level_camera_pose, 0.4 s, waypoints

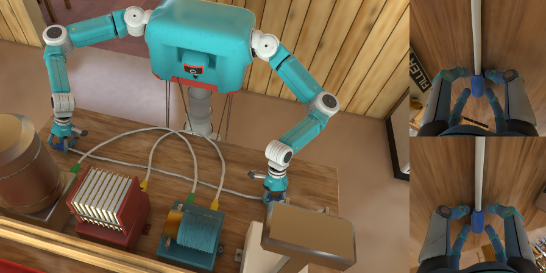R -525 990 716, -24 94 -22, -83 -32 -46, 42, tips 0 -28 123, 28 0 123, 0 28 123, -28 0 123. L 301 991 496, 10 94 -33, -51 33 79, 40, tips 0 26 122, 28 0 123, 0 -28 123, -27 0 123. Base. Camera 1011, 4 78 62, 100 -5 0
R369748429476594478417468454042t500500500i500500500m500500500r500500500 L575748374510594467449533579040t500500500i500500500m500500500r500500500 B500500500

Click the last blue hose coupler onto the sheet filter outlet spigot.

R369748429476594478417468454031t500507500i492500500m500494500r508500500 L575749374510594467449533579029t500494501i492500500m500506500r508500500
